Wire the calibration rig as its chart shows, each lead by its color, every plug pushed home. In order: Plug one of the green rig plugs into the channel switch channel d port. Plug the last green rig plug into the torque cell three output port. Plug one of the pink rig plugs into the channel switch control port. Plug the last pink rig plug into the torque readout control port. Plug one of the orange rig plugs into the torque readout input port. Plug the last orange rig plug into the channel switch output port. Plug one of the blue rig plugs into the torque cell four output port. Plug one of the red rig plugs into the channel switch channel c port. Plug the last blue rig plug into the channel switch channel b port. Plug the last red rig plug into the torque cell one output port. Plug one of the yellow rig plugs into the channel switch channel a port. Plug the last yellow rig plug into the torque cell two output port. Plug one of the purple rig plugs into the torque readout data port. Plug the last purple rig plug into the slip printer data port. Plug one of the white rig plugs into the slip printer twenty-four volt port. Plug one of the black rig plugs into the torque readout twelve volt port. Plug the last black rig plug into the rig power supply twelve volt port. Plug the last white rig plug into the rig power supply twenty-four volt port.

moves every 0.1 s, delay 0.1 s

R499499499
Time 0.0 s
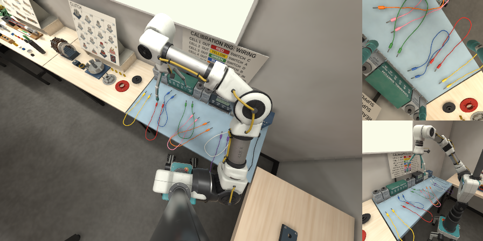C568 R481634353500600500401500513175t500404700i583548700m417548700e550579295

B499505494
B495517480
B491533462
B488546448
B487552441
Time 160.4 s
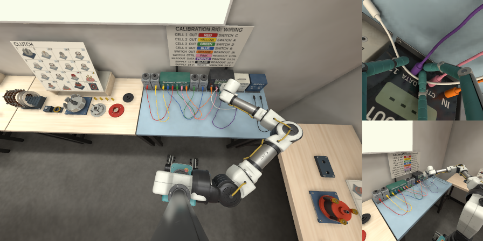C568 R581712405508585552401510499022t500464700i507504700m493504699e619635287

R501491495
R505484490e506491490
R514478482500502501500
R523478475500504502500
R532481470500506503500
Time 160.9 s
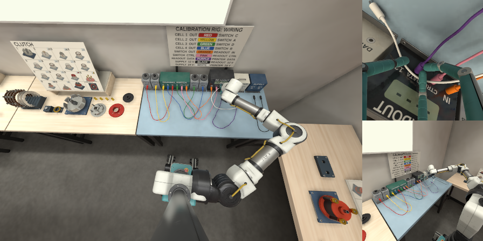C568 R583708402508585552400510500022t500465700i507504700m493504699e621633285

R539486467501506503500
R543489467501506504500
R545492467501506504500
R544495469500507504500
R540497472500507503500e517506463
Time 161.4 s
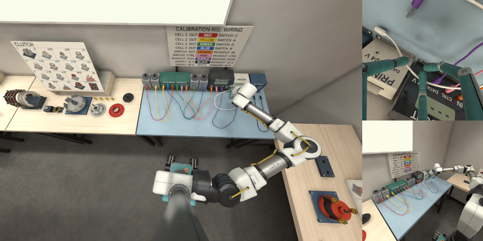C568 R599704390508585553400505508022t500465700i507504700m493504699e631634270

R533498477500507503500
R525498482500506503500
R515498488
hold
R502498497500501500500
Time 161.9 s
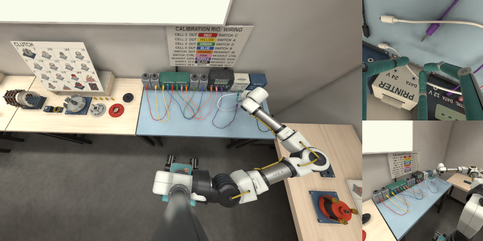C568 R611703382509585552401500516022t500465700i507504700m493504699e635636258

hold
hold
hold
hold
hold
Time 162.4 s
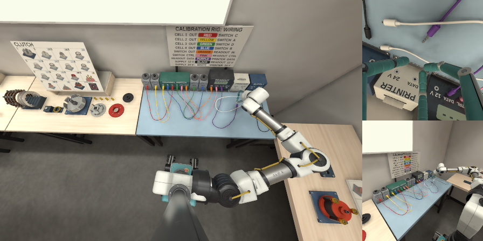C568 R611703382509585552401500517022t500465700i507504700m493504699e636636257

R498502491
R499506481500501500500
R499510468
R499512461
R499512462501501500500
R499510469
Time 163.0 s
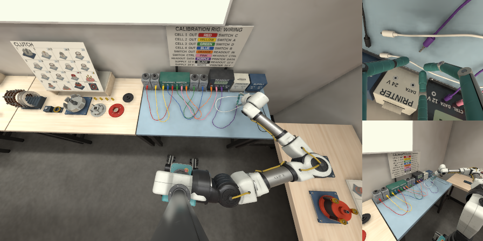C568 R611706374510585552402500518022t500465700i507504700m493504699e638639251

R498506480500501501500
hold
R498500496
R499499498
hold
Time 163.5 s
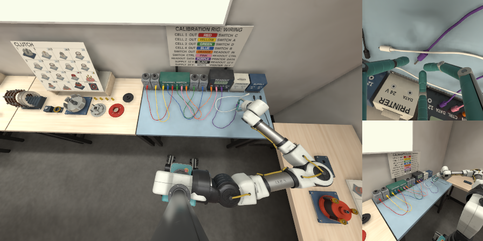C568 R611709366509585552402499519022t500465700i507504700m493504699e640642244

hold
R493500498500508499500
R486502497500516499500
R477506496500522499500e494493527
R473508495500525500500
R471511494500526500500
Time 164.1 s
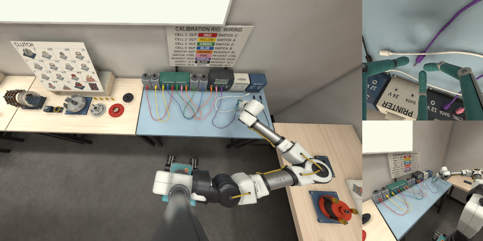C568 R609710366517585550405500531022t500465700i507504700m493504699e639641248

R472513494500526500500
R478516496500526499500
R484516499500525499500
R490517499500518500500
R495517500500510500500
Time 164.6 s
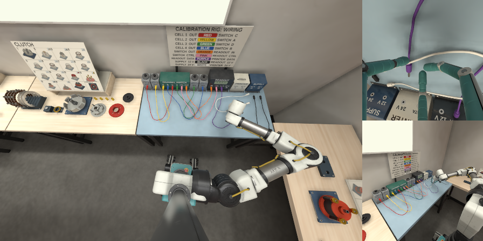C568 R601716363533585541422500562022t500465700i507504700m493504699e634640264

R498516499
R499512499e500503501
R499508499e500500500
Ri501500500e500500500
Ri505501502
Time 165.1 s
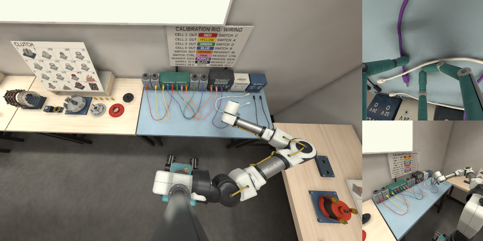C568 R600722363537585538427500569020t500465700i505504698m493504699e632641268

Ri508502503
Rt500499500i511503504
Ri514504505
Rt500506500i503501501
Rt500512500i503501501
Rt500512500
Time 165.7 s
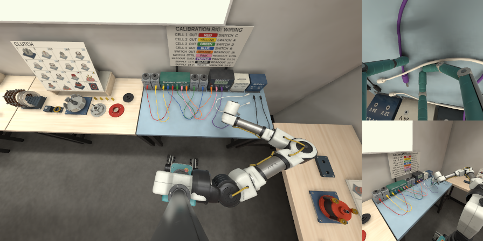C568 R600722363537585539427500569020t500465700i505503698m492504699e632640268

Rt500512500
Rt500512500
Rt500512500
Rt500505498i495496498m508495497
Rt500516493i479486490m525486488
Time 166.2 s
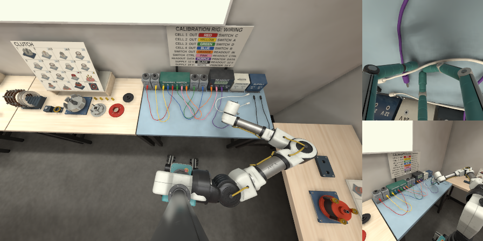C568 R600722363537585538427500569007t500485700i505504698m492504699e632640268

R500499498t500525488i467480481m536479480
R500494496500498500500t500522491i470484484m531484483
R503491492500497500500t500521492i471485485m530485484
R506489488500496500500t500517494i475487488m526488487
R510491482500496500500t500509497i485493494m517494493
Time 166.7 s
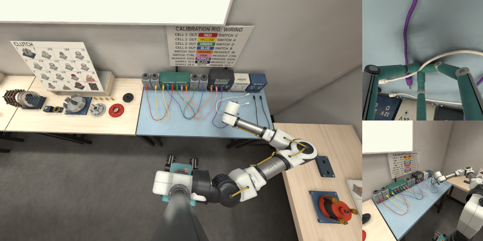C568 R600721362536585539427501568000t500489697i503500697m496499698e633640266

R514493476500496500500t500506498i488495496m513496495
R517496472500496500500i489495496
R519499470500497500500t500505499m512496496
R516502473500497500500
R512505479500497500500i489496496
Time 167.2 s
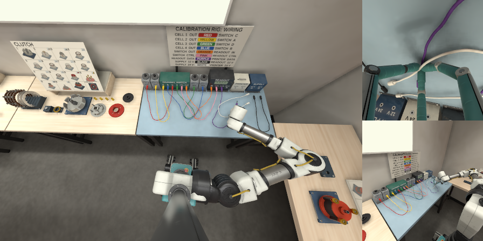C568 R606719354534585541423500564001t500488698i504500698m496500698e638643254

R507505487500497500500m511496496
R503503493t500504498i490496496
Rt500504499i490497497m510497497
Rt500503499i491497497m509497497
hold
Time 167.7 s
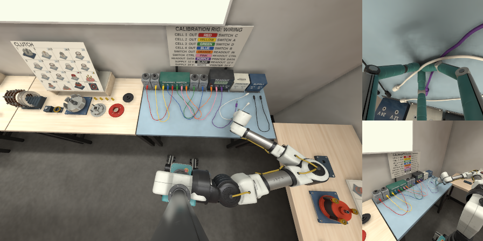C568 R609721349532585542421500561001t500487698i504500699m496500699e640645246

hold
Rt500485502i503504501m497504501
hold
Rt500485501m497504500
Rt500491500
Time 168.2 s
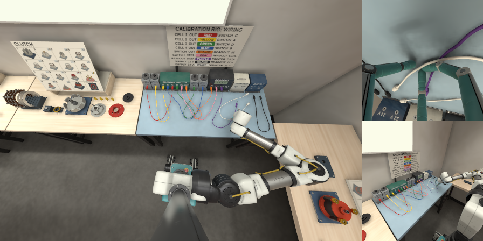C568 R609721349532585542421500561013t500475700i506503699m494503700e640645246

Ri502501500
Ri503502500
Ri503502500
Ri503502500
Ri503501501
Ri502500502
Ri501499502
Ri500499503
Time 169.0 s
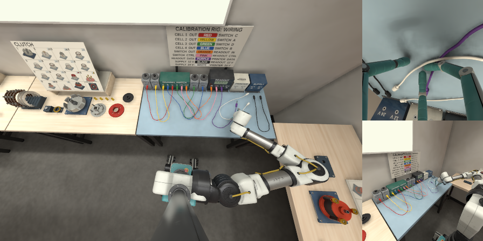C568 R609721349532585542421500561022t500467700i508505700m492504699e640645246

Ri500499502
Ri501499501
R498499500i502500499
R496497502i504501498
R494494503500497499500i505502497
R492489504500492499500
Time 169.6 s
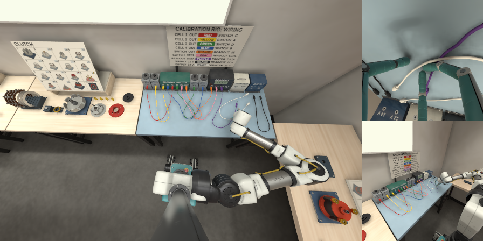C568 R609721349532585542421500561021t500467700i507503699m492504699e640645246

R493484505500488500500i500501500
R496478508500485500500i498500502
R500476516500484500500i497499502
R505477528500484500500e500491499
R508484537500484500500
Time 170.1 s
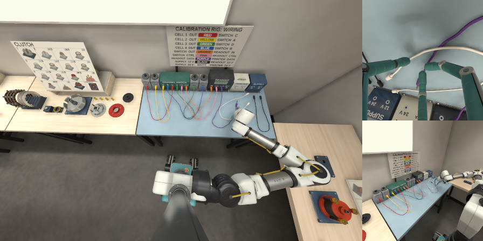C568 R607715352526585546413501549022t500467700i509505700m492504699e640644244

R509490541501484500500
R508496538501484500500
R506498531501484500500
R504499521501486500500
R502499511
